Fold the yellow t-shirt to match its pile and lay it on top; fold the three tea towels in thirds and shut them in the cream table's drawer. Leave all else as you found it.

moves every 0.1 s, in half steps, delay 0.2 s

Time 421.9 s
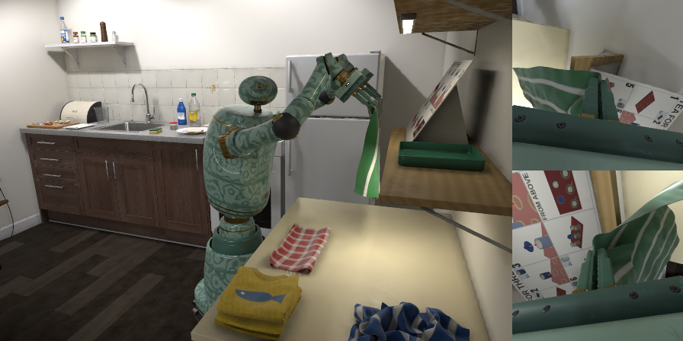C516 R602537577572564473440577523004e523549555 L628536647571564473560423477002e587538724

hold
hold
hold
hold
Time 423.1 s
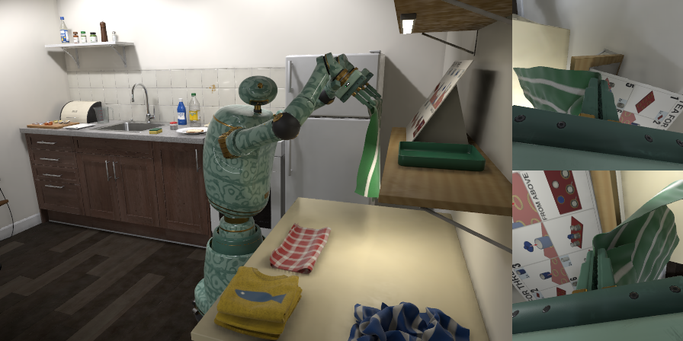C516 R602537577572564473440577523004e523549555 L628536647571564473560423477002e587538724

hold
hold
hold
hold
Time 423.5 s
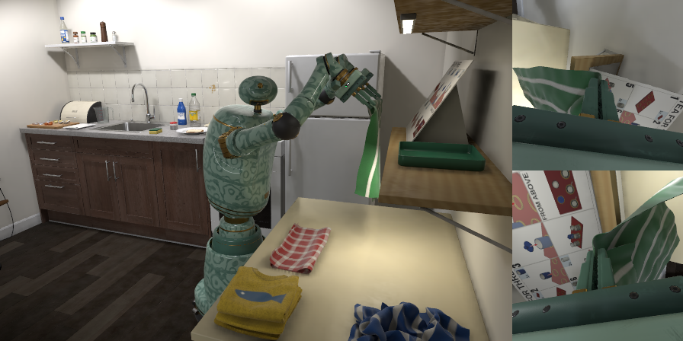C516 R602537577572564473440577523004e523549555 L628536647571564473560423477002e587538724

hold
hold
hold
hold
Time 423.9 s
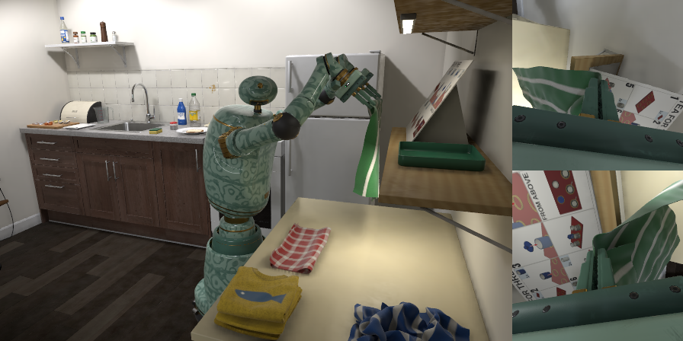C516 R602537577572564473440577523004e523549555 L628536647571564473560423477002e587538724

hold
hold
hold
hold
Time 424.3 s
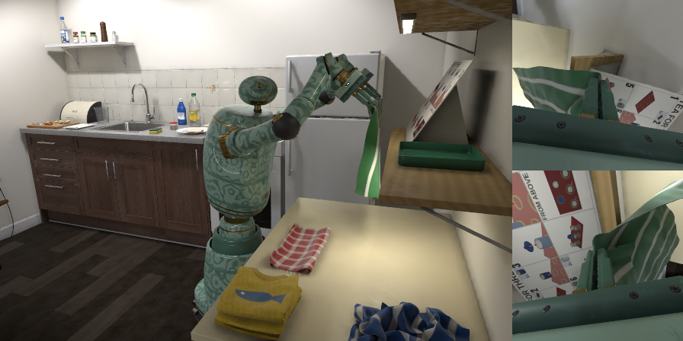C516 R602537577572564473440577523004e523549555 L628536647571564473560423477002e587538724

hold
hold
hold
hold
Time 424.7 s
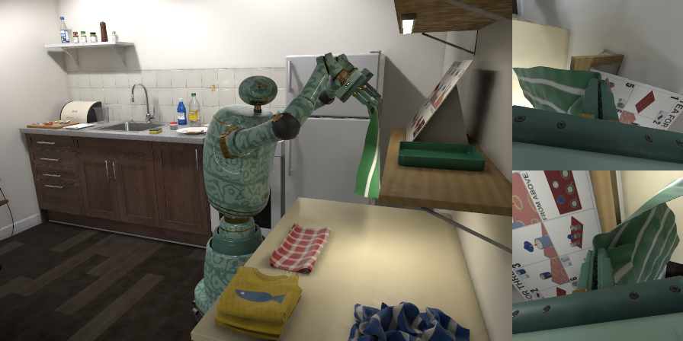C516 R602537577572564473440577523004e523549555 L628536647571564473560423477002e587538724

hold
hold
hold
R502498495 L504498500
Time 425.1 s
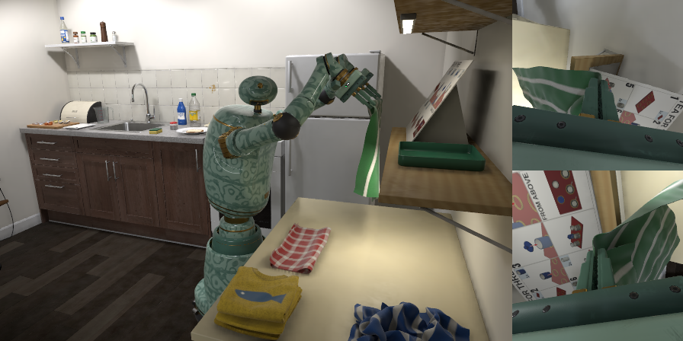C516 R602537577572564473440577523004e523549555 L628536647571564473560423477002e587538724

R507500488 L510500497
R510500484 L513500496
R510500484 L515500495
R508498485 L513500496
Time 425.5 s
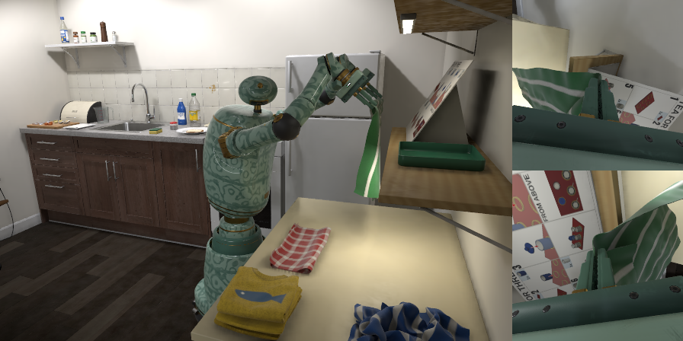C516 R603537575571564473440576523004e524550555 L630537646571564473560424477002e587539723

R508498485 L513500498
hold
R501500497
L498498501
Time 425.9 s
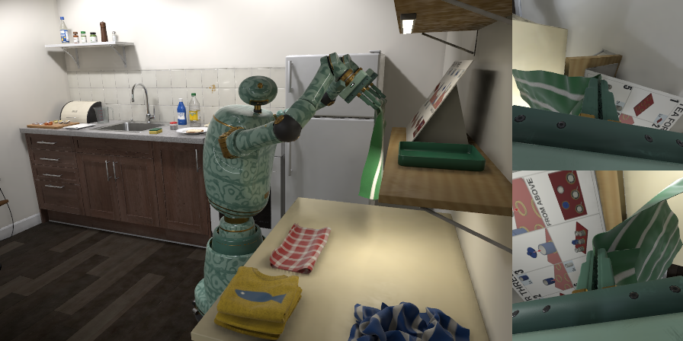C516 R605537572571564473440576523004e524551555 L633537645571564472560424477002e587540722

hold
R497498499
hold
hold
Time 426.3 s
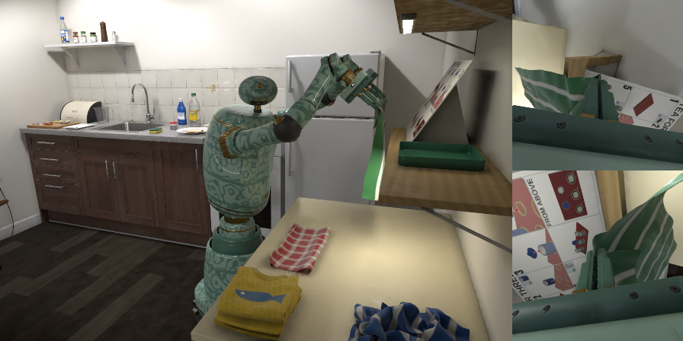C516 R605537572571564473440577523004e524552555 L633537645571564472560423478002e587540722

hold
hold
hold
hold
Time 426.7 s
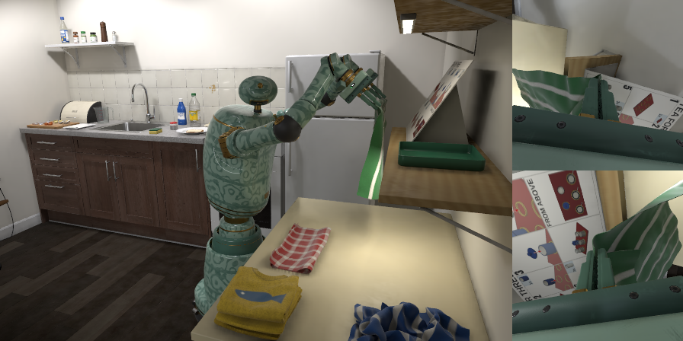C516 R605537572572564473440577523004e524551555 L633537645571564472560423477002e587540722

hold
hold
hold
hold
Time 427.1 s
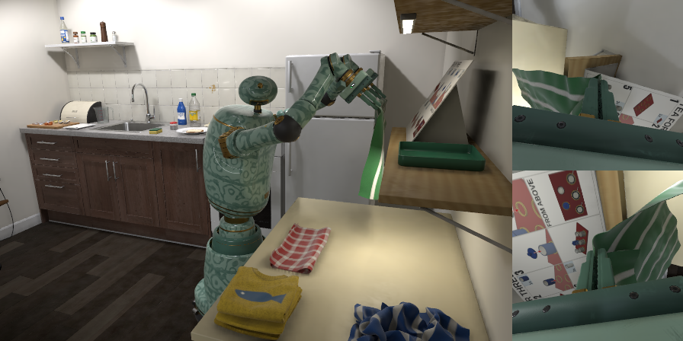C516 R605537572572564473440577523004e524551555 L633537645571564472560423477002e587540722

hold
hold
hold
hold
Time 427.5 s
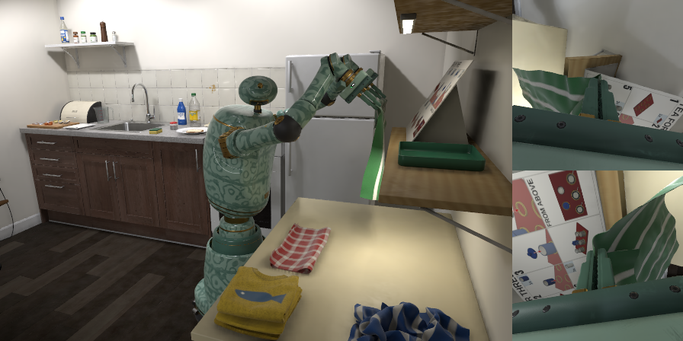C516 R605537572572564473440577523004e524551555 L633537645571564472560423477002e587540722

hold
hold
hold
hold
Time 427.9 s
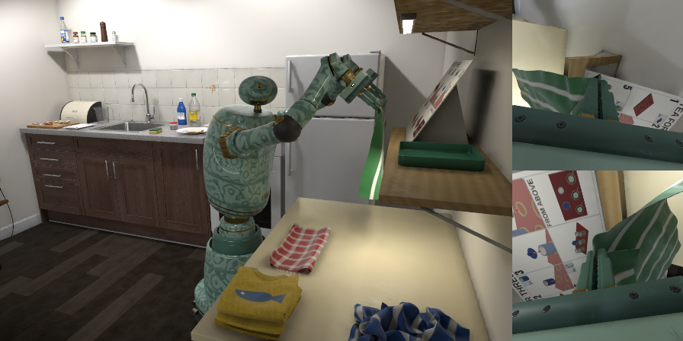C516 R605537572571564473440577523004e524551555 L633537645571564472560423477002e587540722

hold
hold
hold
hold
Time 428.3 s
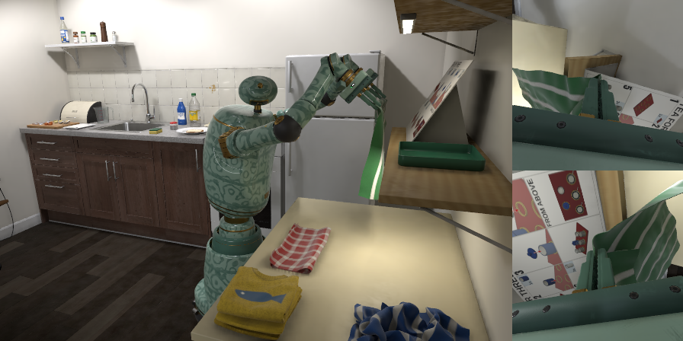C516 R605537572571564473440577523004e524551555 L633537645571564472560423477002e587540722

hold
hold
hold
hold
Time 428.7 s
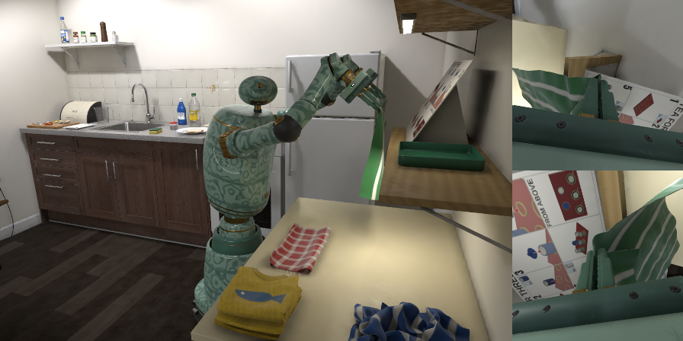C516 R605537572571564473440577523004e524551555 L633537645571564472560423478002e587540722

hold
hold
hold
hold
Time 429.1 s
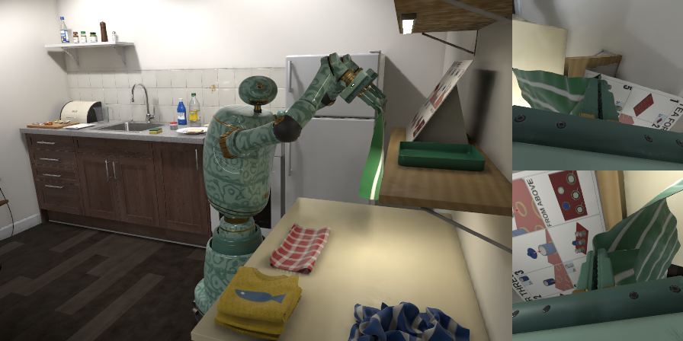C516 R605537572571564473440577523004e524551555 L633537645571564472560423477002e587540722

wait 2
R502496495 L504498500
R504496489 L509496500
R507496488 L511496499
R506496486 L511496499
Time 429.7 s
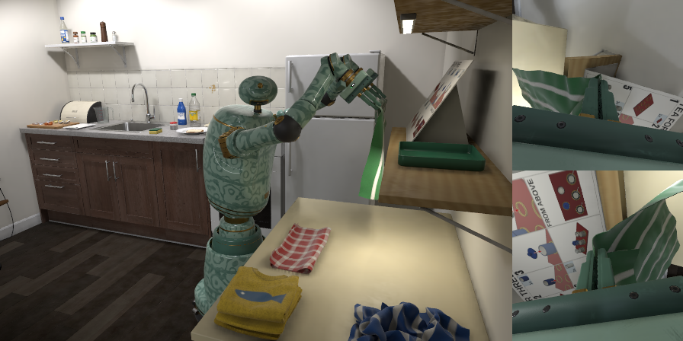C516 R605537572571564473440577523004e524552555 L633537645571564472560424477002e587540722

R505494487 L511496499
R505494488 L511496499
R503496492
hold
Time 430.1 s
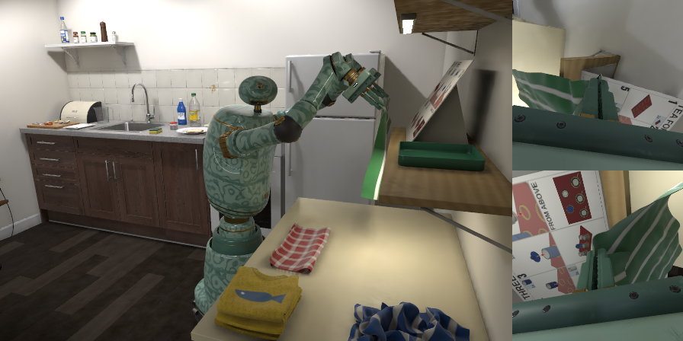C516 R607536569571564473440576523004e525552555 L636536645571564472560424477002e587540720

hold
L499496503
hold
hold
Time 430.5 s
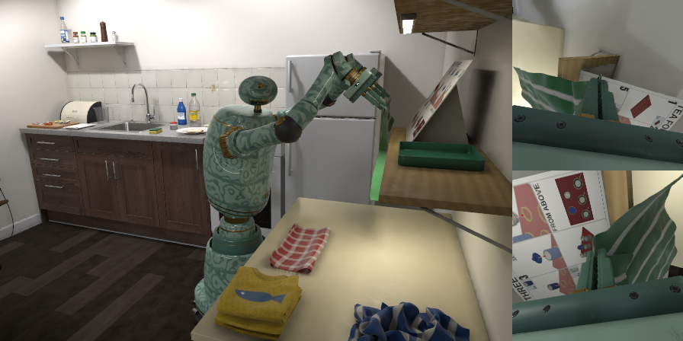C516 R607536568572564473440577523004e525552555 L636536644571564472560424477002e587540720

hold
hold
hold
hold
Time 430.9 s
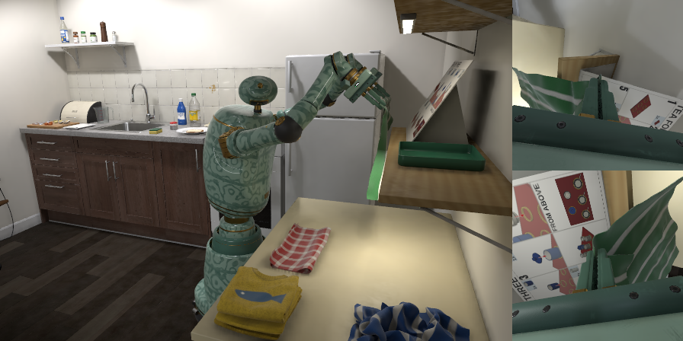C516 R607536568572564473440577523004e525552555 L636536644571564472560424477002e587540720

hold
hold
hold
hold
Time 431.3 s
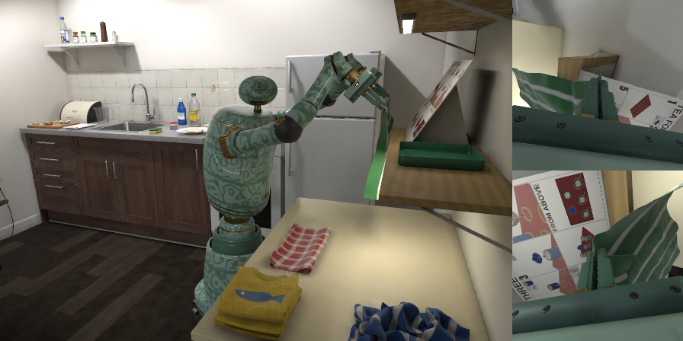C516 R607536568572564473440577523004e525552555 L636536644571564472560424477002e587540720

hold
hold
hold
hold
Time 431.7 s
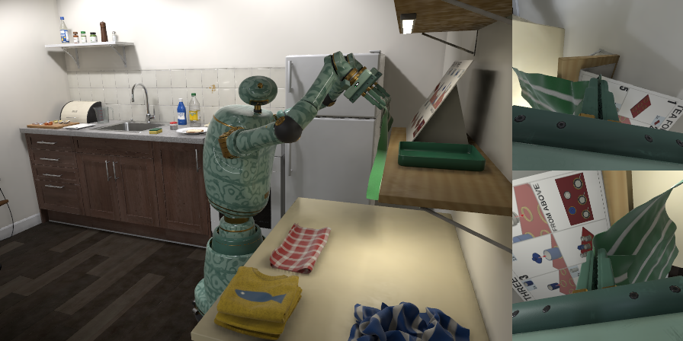C516 R607536568572564473440577523004e525552555 L636536644571564472560424477002e587540720

hold
hold
hold
hold
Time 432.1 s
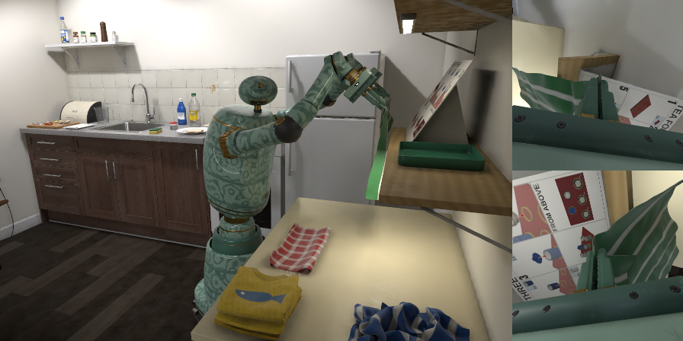C516 R607536568572564473440577523004e525552555 L636536644571564472560424477002e587540720

hold
hold
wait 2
R497512504500500500500 L497490504
R495528509 L495482503
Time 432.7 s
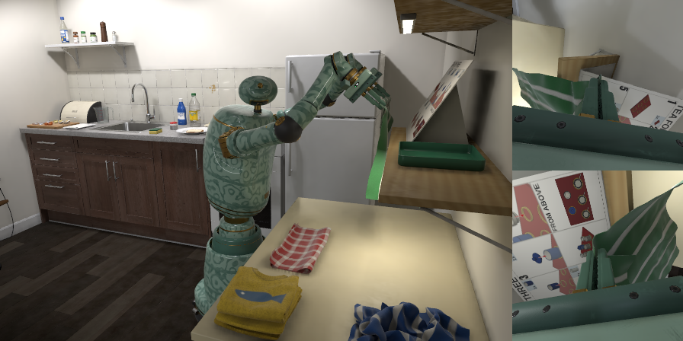C516 R607536568572564473440577523004e525552555 L636536644571564472560424477002e587540720

R494538510501500502500 L492476502501500502500
R494538510 L492476502
R495538509501500502500 L492476502501498502500
R496538511501500502500 L492478502501498502500
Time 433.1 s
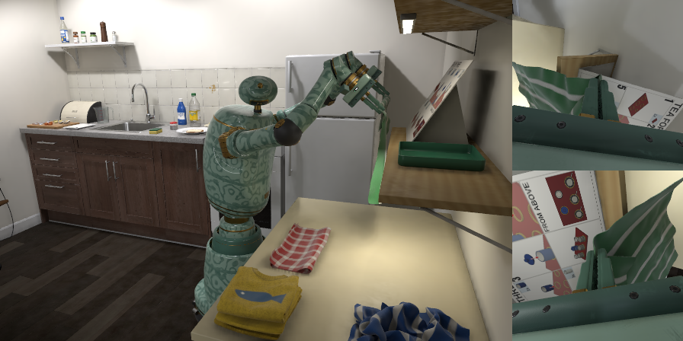C516 R607542570571565473439576523004e524556553 L635532644570565472561424477002e586538718

R496536511501500502500e502522495 L494478501501500502500
R495536509500500504500e503520496 L494478501
R496522506 L495486503
R496508502500500500500
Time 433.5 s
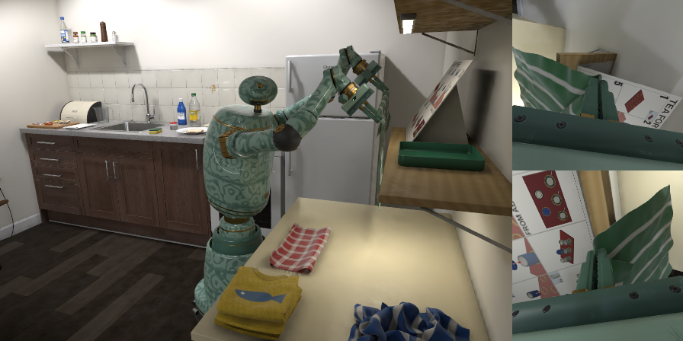C516 R607550572570566474438575524004e524560552 L634528644569567473563426476002e584535716

hold
hold
hold
hold
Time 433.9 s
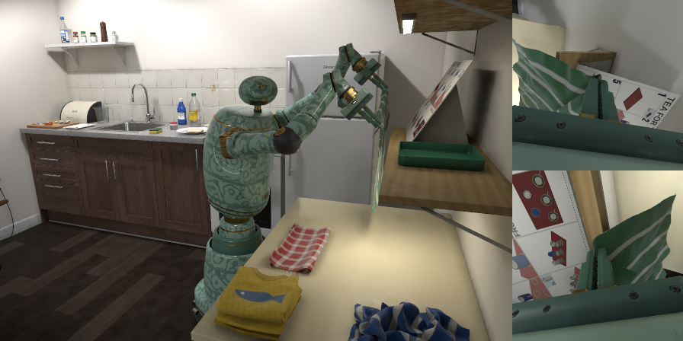C516 R606552572570567474438575524004e524561551 L633527644569567473562426476002e584534716

hold
hold
hold
hold
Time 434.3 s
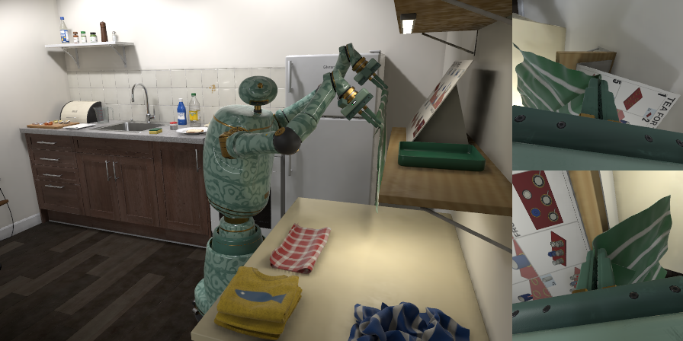C516 R606552572570567474438574524004e524561551 L634527644569567473562426476002e584534716

hold
hold
hold
hold
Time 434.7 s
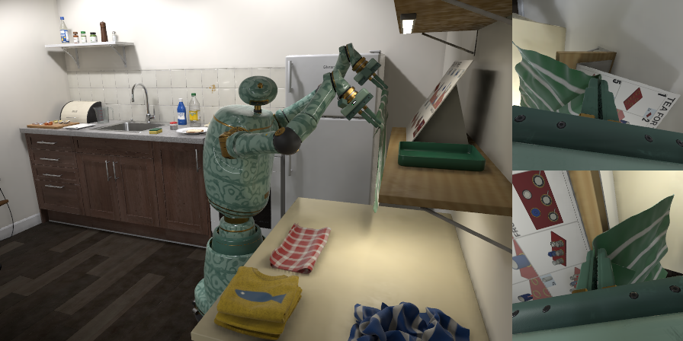C516 R606552572570567474438574524004e524561551 L634527644569567473562426476002e584534716

hold
hold
hold
hold
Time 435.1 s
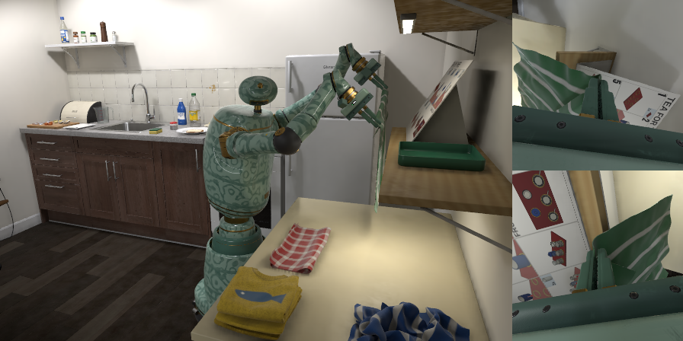C516 R606552572570567474438574524004e524561551 L634527644569567473562426476002e584534716

hold
hold
hold
hold
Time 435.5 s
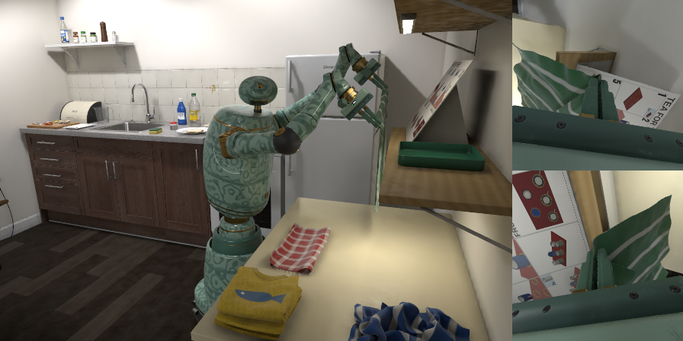C516 R606552572570567474438574524004e524561551 L634527644569567473562426476002e584534716

hold
hold
hold
hold
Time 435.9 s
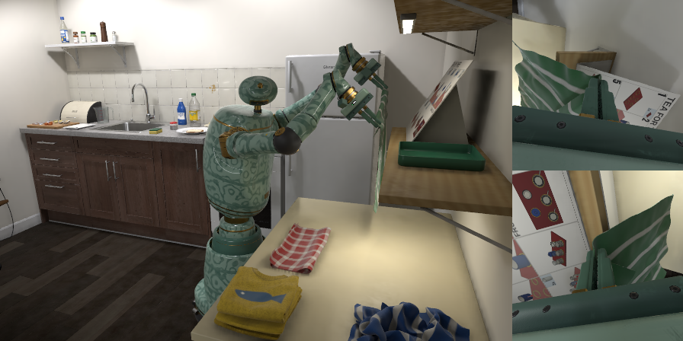C516 R606552572570567474438574524004e524561551 L634527644569567473562426476002e584534716

hold
B497494500
B492484500
B488476501
B487476501
L498498501502498499500 B491482501
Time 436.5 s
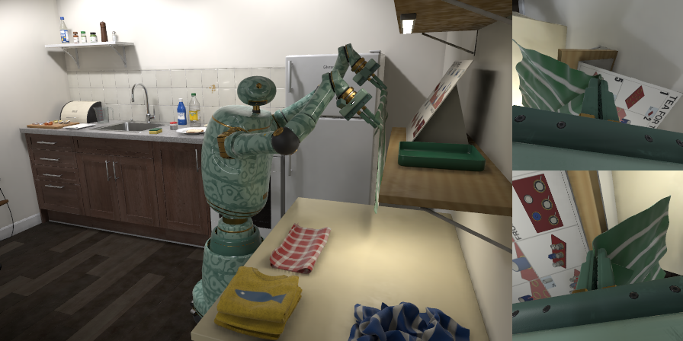C516 R602553568570567474438574524004e519561547 L629527640569567473563426477002e579534712

hold
hold
hold
hold
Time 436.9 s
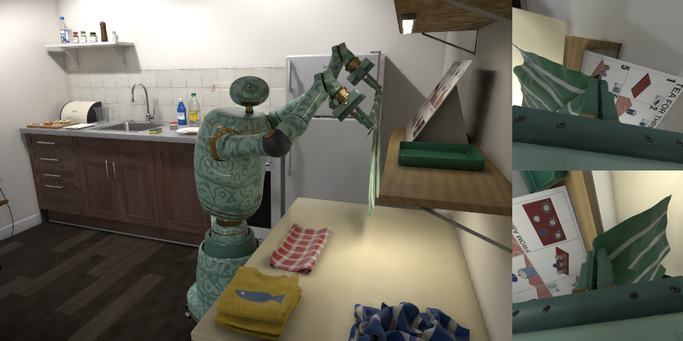C516 R598553565570567474438574524004e516561544 L625527637569567474563426476002e575534708

hold
hold
hold
hold
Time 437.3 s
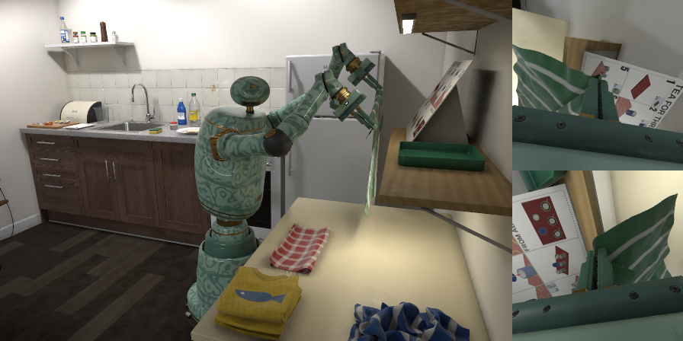C516 R598552565570567474438575524004e516561544 L625527637569567474563426476002e575534708

hold
R498498501 L498498501
hold
R504506503 L504504503
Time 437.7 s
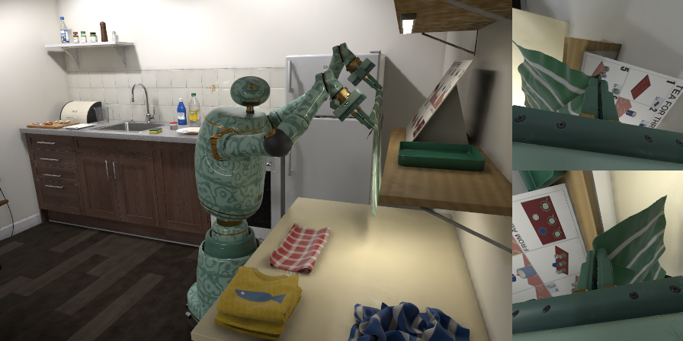C516 R598552565570567474438575524004e516561544 L625527637569567474563426476002e575534708

R515530508500500500500 L514522506500500500500
R528554515501500502500 L526540512501500502500
R534568519 L534550515
R535568521501500502500 L536548514501500502500
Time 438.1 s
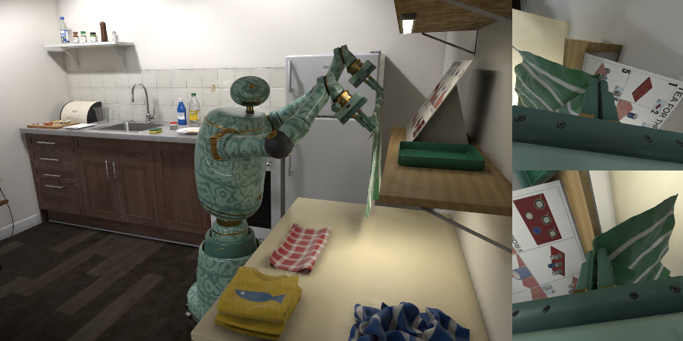C516 R601557566570567474437574524004e517563544 L627530638569567474563426476002e576536709

R532564520501500502500 L531544514501500502500
R530556516499500503500 L526538512501500502500
R524546513 L521532512
R516532510500500500500 L515522508
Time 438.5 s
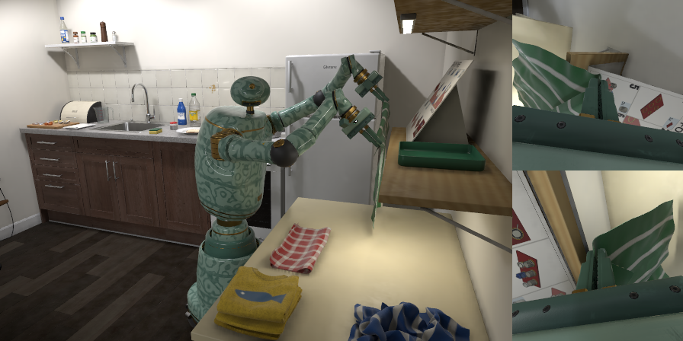C516 R609572571568569475436573524004e522572547 L635542640568569474564427476002e581544713

R507516505 L506512504
hold
hold
hold
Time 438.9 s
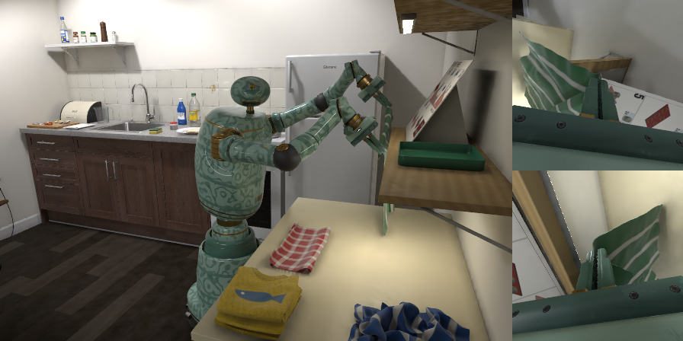C516 R612577572568569475435572524004e523574549 L638545641568569474564428476002e582546714

hold
R478514506499500503500 L479512508501500502500
R458528514500500504500 L459526516502500504500
R444530518501500506500 L446528522504500507500
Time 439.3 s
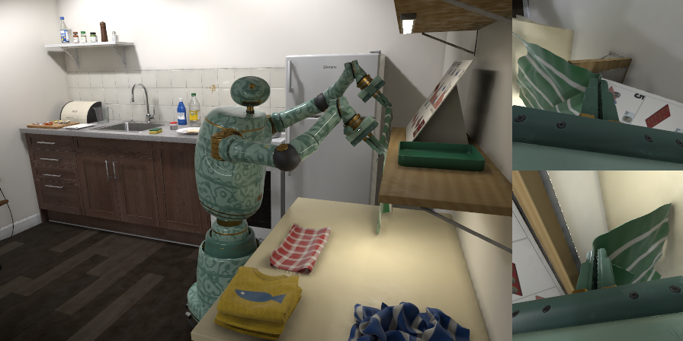C516 R610578573567569475435572524004e522575548 L636546642567569474565428475002e582547715

R443524519504502509500 L442524522503500510500
R441524520503502512500 L442522522503500512500
R441524520504500513500 L442522522506500513500
R441528520505500515500 L442526522504500513500
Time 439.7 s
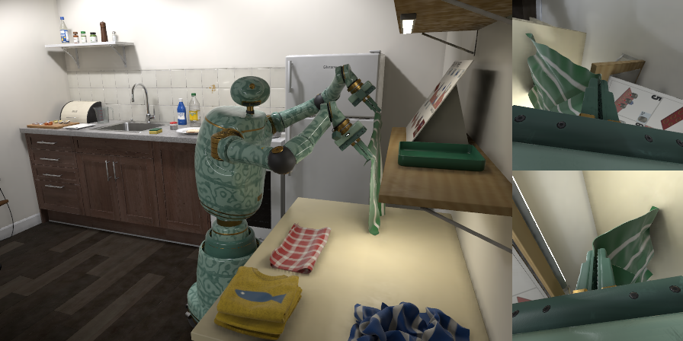C516 R599584577564573476432568526004e518575544 L625552646563573475568432474002e582547723

R443532519505500515500 L443532521505498515500
R449538518506500517500 L450538520506500517500
R452546517505500520500 L453544518507500519500
R454550516506500522500 L454548516508500521500
